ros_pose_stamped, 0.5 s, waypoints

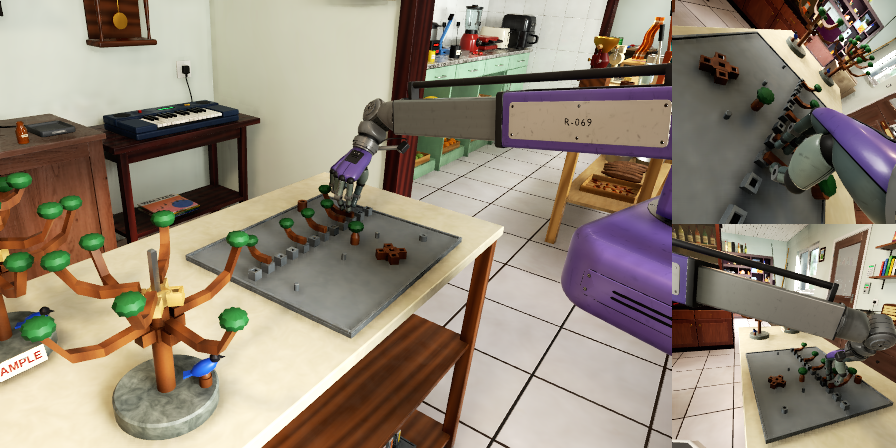R 761 44 58, 7 2 -100, -32 95 0, 20, tips 15 30 122, 24 65 123, 6 65 122, -9 32 79, -18 32 70. Base. Camera -132 765 531, 72 -55 -42, -59 -81 5
pose: {position: {x: 0.7607, y: 0.0444, z: 0.0583}, orientation: {x: -0.164, y: 0.986, z: 0.006, w: 0.038}}
gripper: {position: 0.0196}
thumb: {thumb_x: 0.0151, thumb_y: 0.0301, thumb_z: 0.1218}
index: {index_x: 0.0240, index_y: 0.0645, index_z: 0.1227}
middle: {middle_x: 0.0061, middle_y: 0.0649, middle_z: 0.1224}
ring: {ring_x: -0.0088, ring_y: 0.0315, ring_z: 0.0786}
little: {little_x: -0.0184, little_y: 0.0321, little_z: 0.0702}
base: {forward: 0.0000, left: 0.0000, turn_left: 0.000}

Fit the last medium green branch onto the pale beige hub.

pose: {position: {x: 0.7612, y: 0.0445, z: 0.0414}, orientation: {x: -0.164, y: 0.986, z: 0.011, w: 0.040}}
thumb: {thumb_x: 0.0152, thumb_y: 0.0302, thumb_z: 0.1214}
middle: {middle_x: 0.0060, middle_y: 0.0647, middle_z: 0.1223}
ring: {ring_x: -0.0089, ring_y: 0.0311, ring_z: 0.0779}
little: {little_x: -0.0180, little_y: 0.0320, little_z: 0.0703}
base: {forward: 0.0001, left: -0.0002, turn_left: 0.000}
